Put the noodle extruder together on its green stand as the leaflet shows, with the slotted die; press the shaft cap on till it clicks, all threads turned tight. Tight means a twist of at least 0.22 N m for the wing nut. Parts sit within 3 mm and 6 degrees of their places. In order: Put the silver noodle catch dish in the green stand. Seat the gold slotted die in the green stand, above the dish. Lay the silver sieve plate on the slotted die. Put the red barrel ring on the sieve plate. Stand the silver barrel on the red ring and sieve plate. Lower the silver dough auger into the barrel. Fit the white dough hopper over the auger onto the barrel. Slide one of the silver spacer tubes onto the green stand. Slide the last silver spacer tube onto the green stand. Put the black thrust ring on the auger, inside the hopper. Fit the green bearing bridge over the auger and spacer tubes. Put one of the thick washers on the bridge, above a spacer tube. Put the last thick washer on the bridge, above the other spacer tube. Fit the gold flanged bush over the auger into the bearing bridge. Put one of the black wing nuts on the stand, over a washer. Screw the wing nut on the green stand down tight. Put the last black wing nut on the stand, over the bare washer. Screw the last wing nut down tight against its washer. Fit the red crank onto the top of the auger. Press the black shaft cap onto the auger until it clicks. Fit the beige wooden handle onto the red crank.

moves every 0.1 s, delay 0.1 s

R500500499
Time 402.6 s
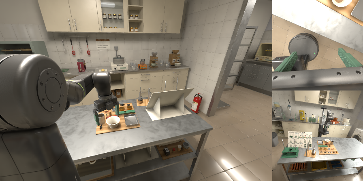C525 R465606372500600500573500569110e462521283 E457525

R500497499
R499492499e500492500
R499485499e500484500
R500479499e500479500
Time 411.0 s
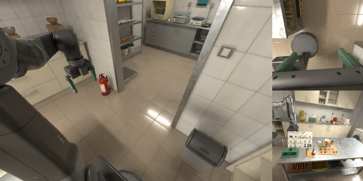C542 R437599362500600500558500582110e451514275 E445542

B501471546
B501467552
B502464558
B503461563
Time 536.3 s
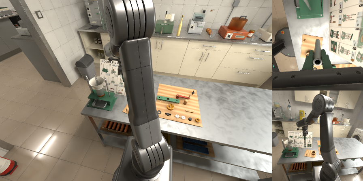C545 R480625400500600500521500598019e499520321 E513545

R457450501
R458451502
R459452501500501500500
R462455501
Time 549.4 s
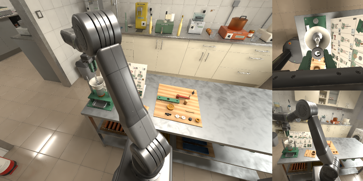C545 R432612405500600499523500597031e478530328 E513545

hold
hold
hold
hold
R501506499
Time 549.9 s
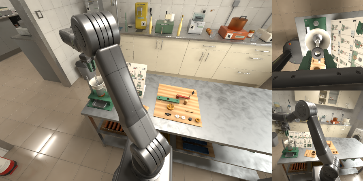C545 R431612405500600500523500597031e478530328 E513545

R502514499
R502519499
R501518499501499500500
R501515498
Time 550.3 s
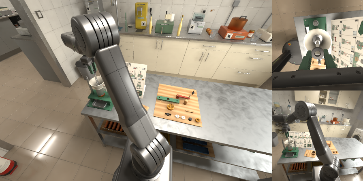C545 R432619405500600500523500597031e476531330 E513545

R501511498
R501509499
R501507499
hold
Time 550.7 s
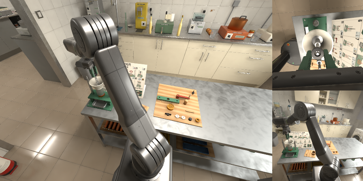C545 R432624405500600500522500598031e476532331 E513545

R501500499
hold
hold
R501510499
R501522499
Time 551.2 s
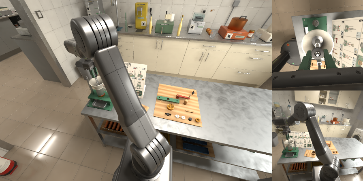C545 R432625405500600500522500598031e475532331 E513545

R501527499
R501524499
R501519498
R501512499
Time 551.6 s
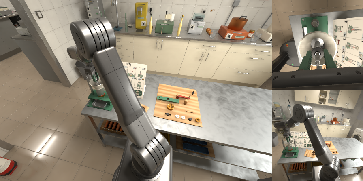C545 R432636405500600500522500598031e473535334 E513545

R501505499
hold
hold
R501499499500500500513
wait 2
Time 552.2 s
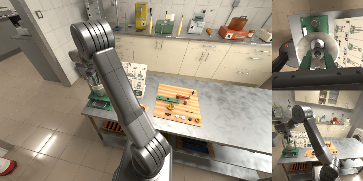C545 R432638405500600500522500598031e472536334 E513545

hold
hold
hold
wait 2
R501489499
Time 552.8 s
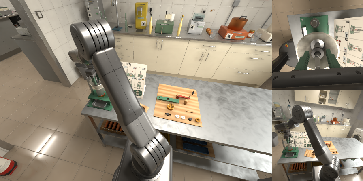C545 R432638405500600500522500598044e472536334 E513545

R501477499
R501463498
R501454499
R504453499
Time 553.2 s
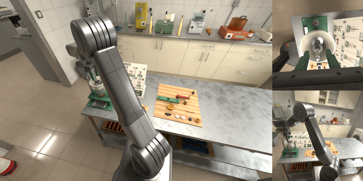C545 R432624405500600500522500598044e476532330 E513545

R510458499
R520471499
R531486499500501500508
R544503499
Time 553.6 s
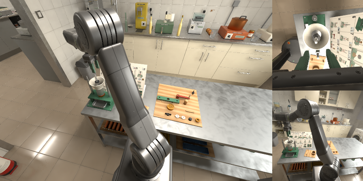C545 R440611405500600500523500597044e482527327 E513545

R554516499
R559522499
R560523499
R561524498500501500500
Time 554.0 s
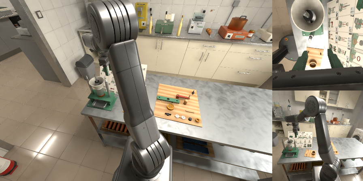C545 R464620405500600500523500597052e492523325 E513545

R561523498
R561523499
R560523499
R560523499500501499500
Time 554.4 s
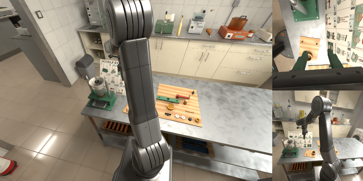C545 R490631405499600500524500597052e501522327 E513545

R561523499
R561523499
R560524498
R560523499
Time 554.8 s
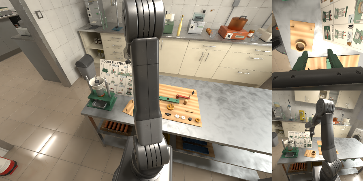C545 R516641405500600500525500597052e510524333 E513545

R560523499
R560523499500501499500
R560524499
R560523499
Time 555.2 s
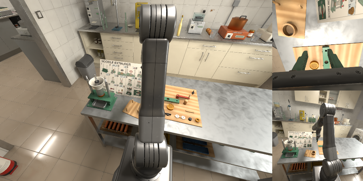C545 R543652404500600499525501597052e522529342 E513545

R559523499
R555524499501501500500
R549525499
R537531500
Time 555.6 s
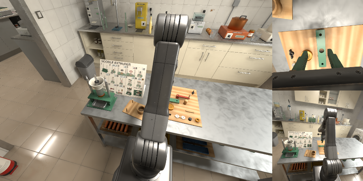C545 R566663404499600500526500597052e535536349 E513545

R525537500500500499500
R513534499
R505525499
R501513499
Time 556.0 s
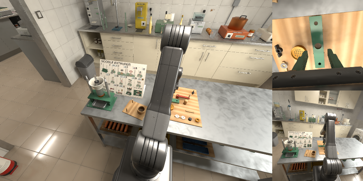C545 R574677404500600500526500597052e541545357 E513545

hold
hold
R499499500
hold
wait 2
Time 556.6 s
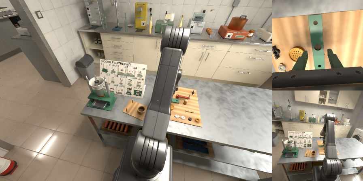C545 R574678404500600500526500597052e542546358 E513545

R499499500
hold
R499500499
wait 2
R499510499
R499521500
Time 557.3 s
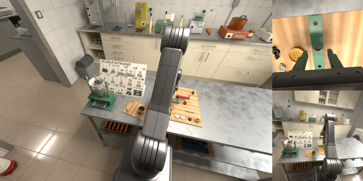C545 R574679404500600500526500597052e542547359 E513545

R499525500
R499523500
R499514499
R500504499
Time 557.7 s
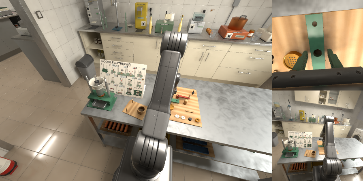C545 R573689404500600500526500597052e543553364 E513545

hold
R500499499500500500460
R499499499500500500460
R499499499500500500460
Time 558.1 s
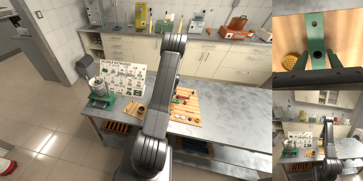C545 R573690404500600500526500597052e543553364 E513545

hold
R500499499500500500462
hold
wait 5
R499489499
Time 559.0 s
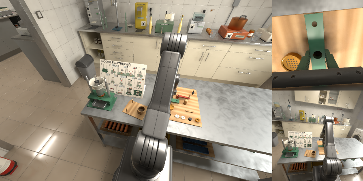C545 R573690404500600500526500597037e543553364 E513545

R497478499
R489468500
R479461500
R467458500
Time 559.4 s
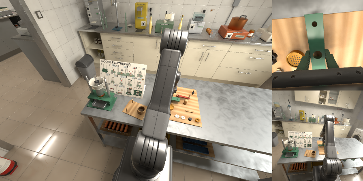C545 R570680404500600500526500596037e538544357 E513545

R458458499
R454458499500499500500
R453457500
R453457500
